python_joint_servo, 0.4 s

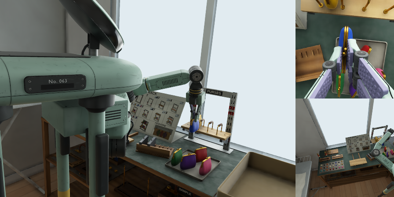R joints -55 105 71 96 88 100 -60, 778 63 1001, 27 10 -96, 30 -95 -2, 8. Torso joints 596. Base. Camera -165 -648 1354, 63 74 -23, 77 -64 6
arm.servo_j([-0.955, 1.837, 1.233, 1.671, 1.531, 1.743, -1.051])
arm.gripper.move(0.008)
torso.move(0.596)
base.move(0.000, 0.000, 0.000)

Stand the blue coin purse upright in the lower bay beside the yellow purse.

arm.servo_j([-0.760, 1.919, 1.289, 1.290, 1.561, 1.764, -0.851])
arm.gripper.move(0.006)
